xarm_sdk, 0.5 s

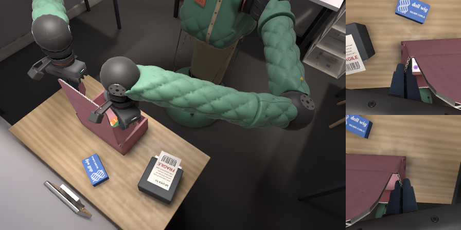R 864 -106 203, 10 3 -99, 26 -97 0, 2. L 865 107 203, 10 -3 -99, -28 -96 0, 2. Base. Camera 1054 367 788, -45 -23 -86, -57 82 8
right.set_servo_cartesian([864.4, -105.8, 202.7, 179.8, -6.2, 15.2])
right.set_gripper_position(14)
left.set_servo_cartesian([865.4, 106.8, 202.7, -179.9, -6.2, -16.2])
left.set_gripper_position(14)
base.move(0.0, 0.0, 0.0)

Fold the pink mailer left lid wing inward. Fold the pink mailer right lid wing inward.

right.set_servo_cartesian([841.4, -95.2, 193.3, 180.0, -17.7, -1.4])
right.set_gripper_position(3)
left.set_servo_cartesian([842.2, 96.5, 192.9, -180.1, -17.5, 0.3])
left.set_gripper_position(3)
